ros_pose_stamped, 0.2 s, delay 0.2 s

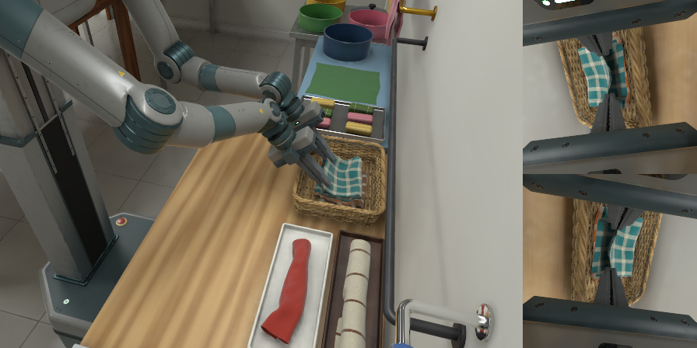R 753 27 875, 67 5 -74, 74 0 68, 2. L 753 133 876, 67 -5 -74, -74 0 -68, 2. Base. Camera 766 -798 1616, -17 73 -67, 97 25 3
right_pose: {position: {x: 0.7533, y: 0.0266, z: 0.8746}, orientation: {x: 0.652, y: 0.665, z: 0.273, w: 0.239}}
right_gripper: {position: 0.0022}
left_pose: {position: {x: 0.7528, y: 0.1329, z: 0.8758}, orientation: {x: -0.652, y: 0.666, z: -0.273, w: 0.239}}
left_gripper: {position: 0.0023}
base: {forward: 0.0000, left: 0.0000, turn_left: 0.000}

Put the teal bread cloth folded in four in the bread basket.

right_pose: {position: {x: 0.7523, y: 0.0268, z: 0.8734}, orientation: {x: 0.654, y: 0.667, z: 0.270, w: 0.233}}
right_gripper: {position: 0.0005}
left_pose: {position: {x: 0.7517, y: 0.1334, z: 0.8745}, orientation: {x: -0.653, y: 0.667, z: -0.271, w: 0.235}}
left_gripper: {position: 0.0003}
base: {forward: 0.0000, left: -0.0001, turn_left: 0.000}
